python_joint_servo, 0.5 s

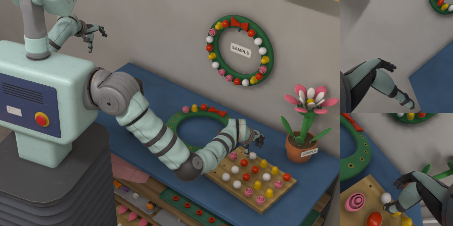R joints 2 43 6 80 39 -50 30, 440 -565 752, 7 -13 -99, 93 -36 11, 51, tips 13 8 104, 20 71 105, 5 71 106. L joints 36 17 -12 108 41 -97 47, 570 146 971, 25 -5 -97, -95 16 -26, 81, tips 13 10 103, 18 -89 104, 3 -90 105. Torso joints 272. Base. Camera -930 -814 2021, 72 31 -63, 39 -92 0
right.servo_j([0.039, 0.751, 0.112, 1.403, 0.689, -0.867, 0.526])
right.gripper.move(0.051)
right.move_thumb(0.013, 0.008, 0.104)
right.move_index(0.020, 0.071, 0.105)
right.move_middle(0.005, 0.071, 0.106)
left.servo_j([0.625, 0.292, -0.202, 1.877, 0.712, -1.688, 0.822])
left.gripper.move(0.081)
left.move_thumb(0.013, 0.010, 0.103)
left.move_index(0.018, -0.089, 0.104)
left.move_middle(0.003, -0.090, 0.105)
torso.move(0.272)
base.move(0.000, 0.000, 0.000)

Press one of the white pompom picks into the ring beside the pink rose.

right.servo_j([0.060, 0.726, 0.087, 1.321, 0.654, -0.786, 0.488])
right.gripper.move(0.034)
right.move_thumb(0.013, 0.016, 0.105)
right.move_index(0.020, 0.061, 0.105)
right.move_middle(0.006, 0.062, 0.105)
